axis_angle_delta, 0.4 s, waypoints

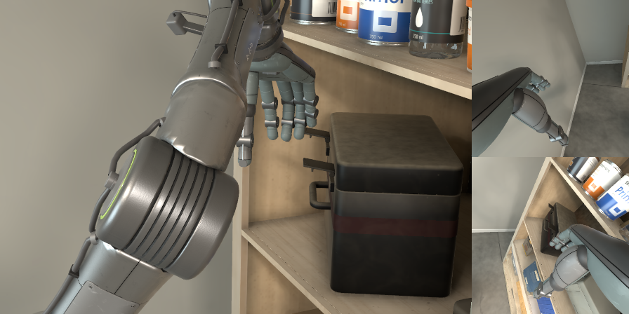R 382 -456 327, 3 0 -100, 100 0 3, 108, tips 18 -7 148, 25 118 150, 5 119 149, -15 119 145, -34 119 124. L 350 565 329, 0 0 -100, -100 0 0, 114, tips 18 13 147, 25 -124 148, 5 -125 149, -15 -125 145, -33 -123 122. Camera -608 -831 631, 88 37 -30, 39 -92 1

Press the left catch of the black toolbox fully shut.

right position: 3.2 -2.8 -2.0; rotation: 0.15 -0.99 -0.03 13.9; gripper: 8.0; thumb: 0.0 1.4 0.0; index: 0.0 -1.2 0.0; middle: 0.0 -1.2 0.0; ring: 0.0 -1.4 0.0; little: 0.0 -1.1 0.4
left position: -0.2 -0.3 0.1; rotation: 0.79 -0.62 0.00 0.1
